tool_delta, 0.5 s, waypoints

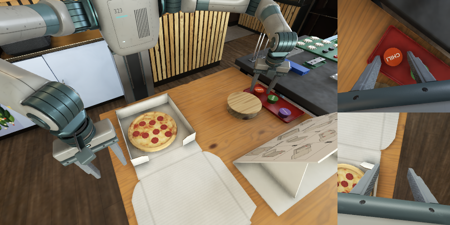R -201 450 219, 6 100 3, -89 7 -45, 70. L 434 540 658, 5 99 14, 94 0 -35, 66. Base. Camera 571, -4 72 69, 100 6 0

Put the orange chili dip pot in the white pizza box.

R500500500 L500500506500499500474 B500500500
